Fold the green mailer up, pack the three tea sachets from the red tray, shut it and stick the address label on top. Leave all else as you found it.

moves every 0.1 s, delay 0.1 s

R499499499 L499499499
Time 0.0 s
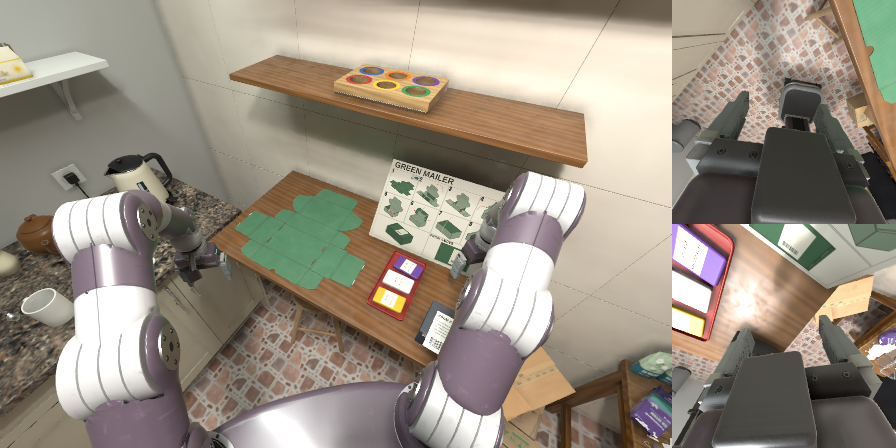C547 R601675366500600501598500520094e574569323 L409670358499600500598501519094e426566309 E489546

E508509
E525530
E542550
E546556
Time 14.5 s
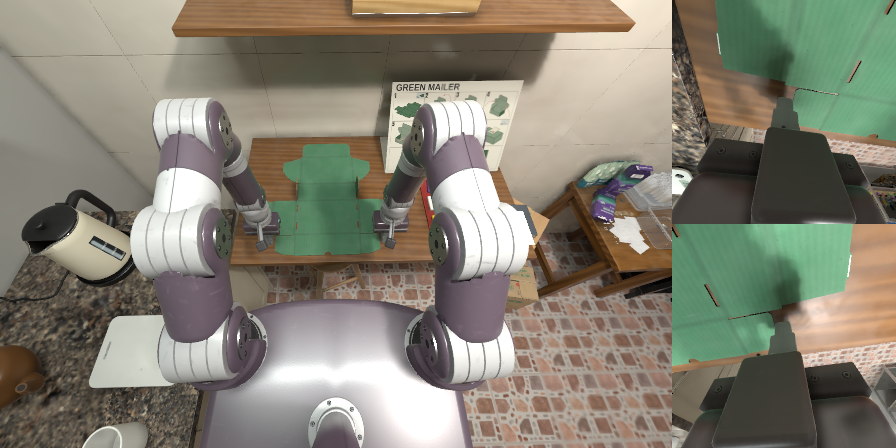C560 R538697349500600500600500503000e540572328 L447696347501600500600499502000e448571328 E500560

R500504498e500505503 L500504498
Re500504502
L500501499
hold
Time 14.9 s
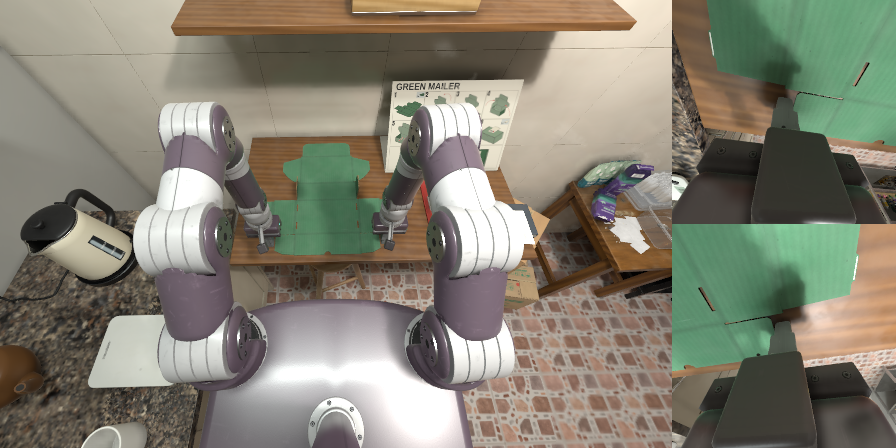C560 R538698349500600501600500503000e540574330 L447698347500600500600500502000e448573330 E500560

L501501499
R498502498 L504501499
R496501498 L508501499
R496501498 L508501500
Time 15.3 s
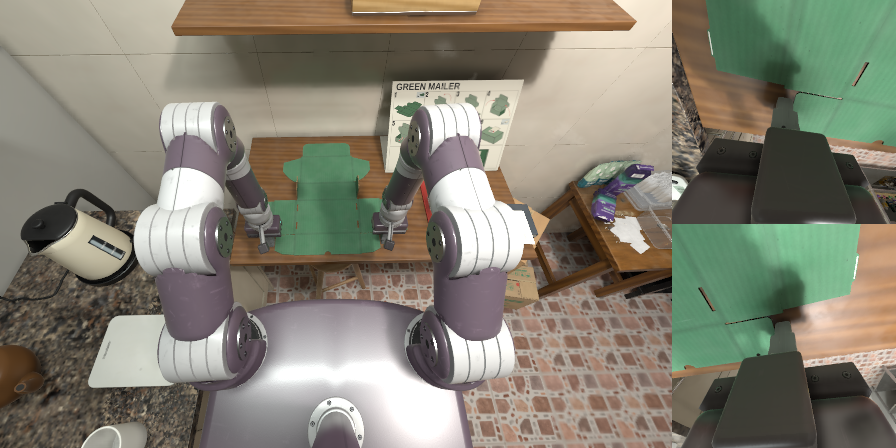C560 R538698349500600501600500502000e540574330 L448698347500600500600500503000e449573330 E500560

L506500500500500500500
L504498500
L504495500
L504491500
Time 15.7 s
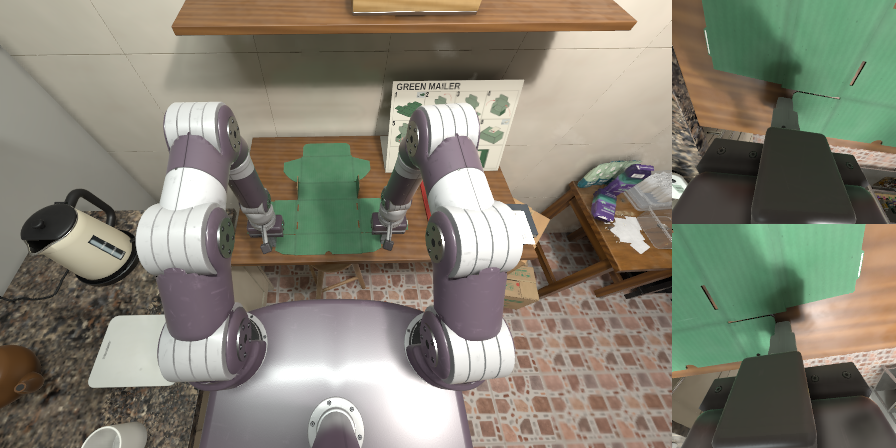C560 R538698349501600500600499503000e539574330 L449698347499600500600501503000e450573330 E500560

L504489500
L506488499
L507487499
L510486500
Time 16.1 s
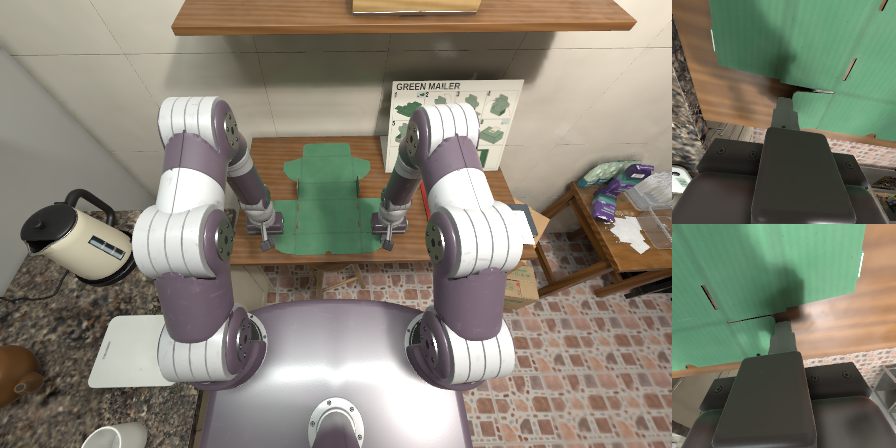C560 R538698349501600500600499503000e539574330 L450693347499600500600501503000e451569328 E500560

L513487500
L517487500
L523488500
L530493500
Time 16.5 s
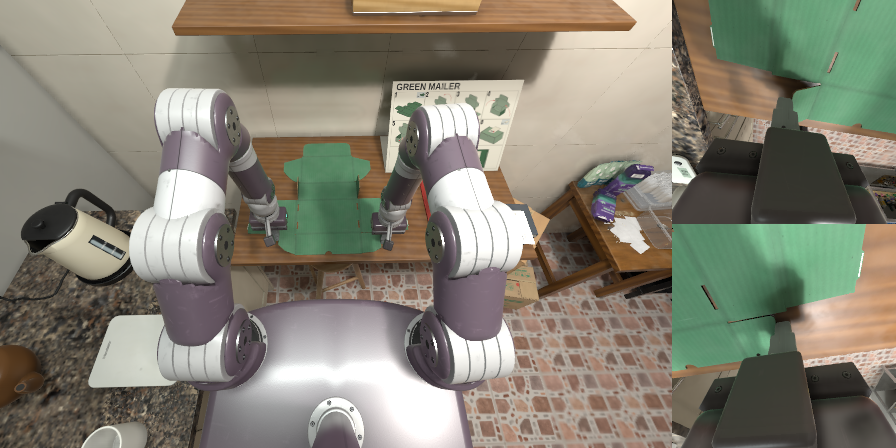C560 R538698349501600500600499503000e539574330 L454687347499600500600501503000e454564325 E500560

L536500500
L535505501
L533513500
L527521499
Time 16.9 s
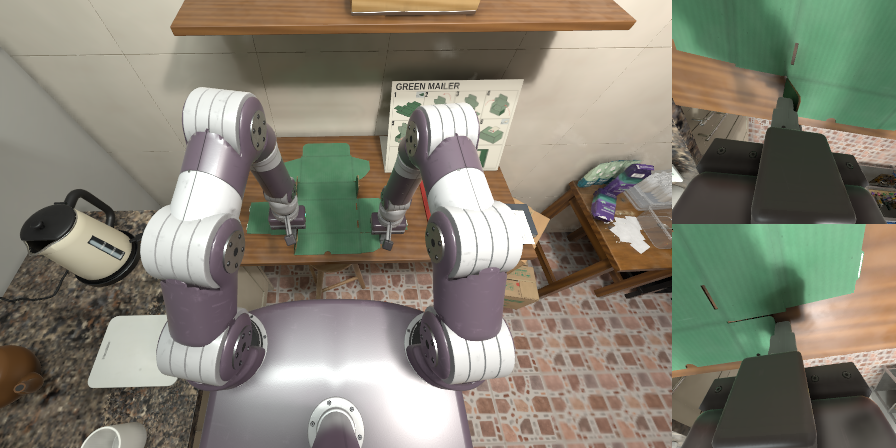C560 R537698349500600500600500503000e538574330 L468688348499600500600501503000e463564324 E500560

L521524499
R498501499 L512519500
R497501499 L504510500
R495501499 L500504499
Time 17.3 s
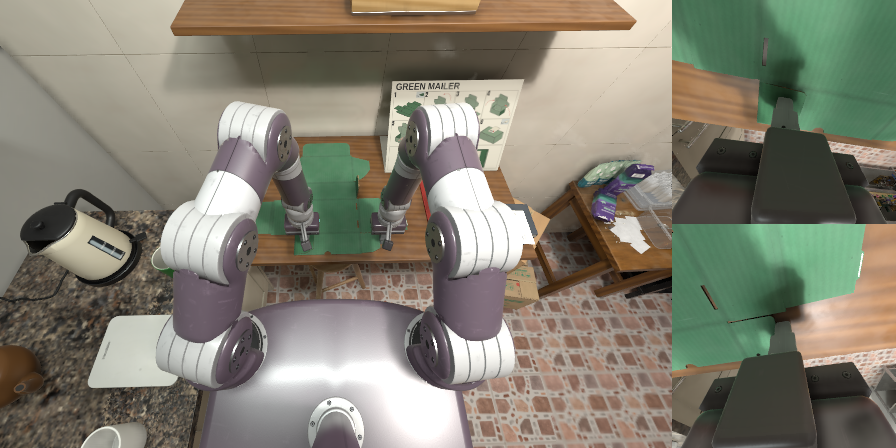C560 R537698349500600500600500502000e538574330 L475696348499600500600501503000e470572327 E500560

R493500499
R493498499
R494494499
R494491499
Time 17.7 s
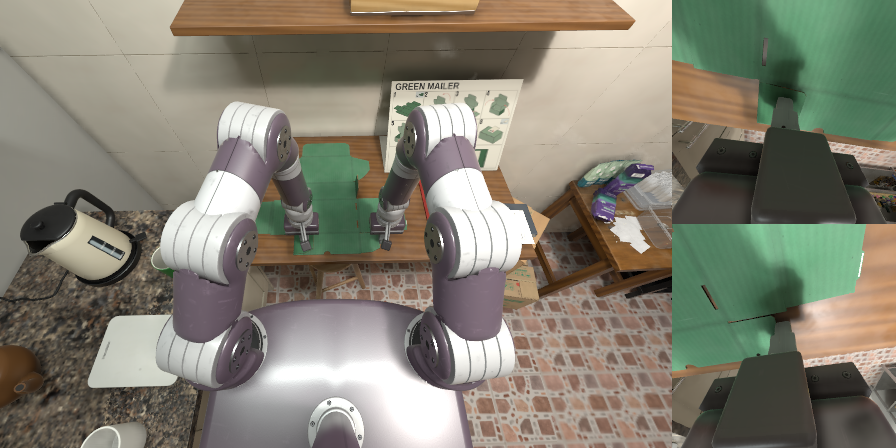C560 R536698349501600500600499502000e537574330 L475696348499600500600501503000e469572327 E500560

R494489499
R493488499
R491487499
R488487499
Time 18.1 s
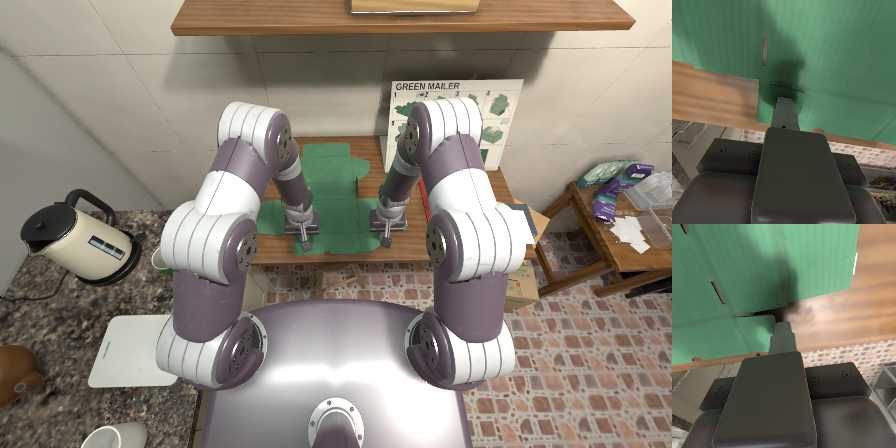C560 R536693349501600500600499503000e537570328 L475696348499600500600500503000e470572327 E500560

R485487499
R481487499
R475489499
R468494499
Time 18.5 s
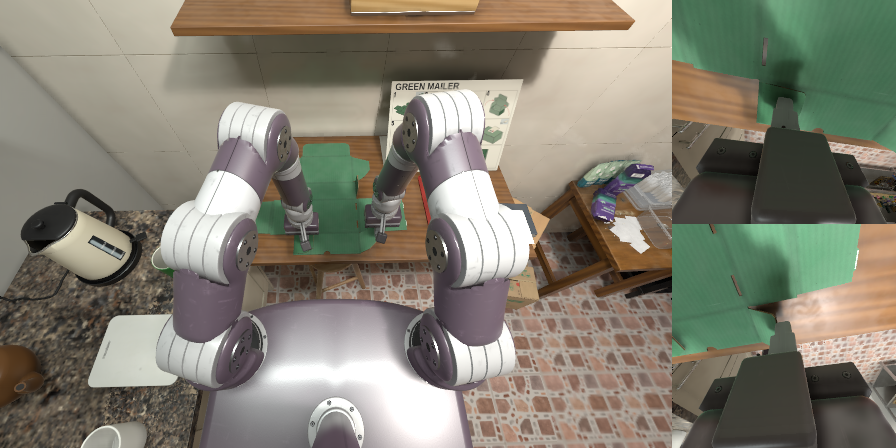C560 R531687349501600500600499503000e534565325 L475696348499600501600501503000e469572328 E500560

R464500499
R465504499
R468512498
R472521498
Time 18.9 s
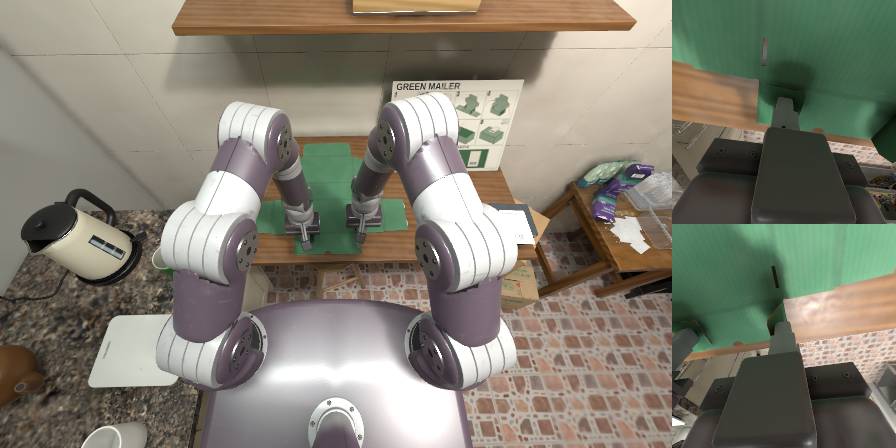C560 R517688349501600500600499503000e527565323 L476696348500600500600500503000e470572327 E500560

R479524498
R488516499
hold
hold
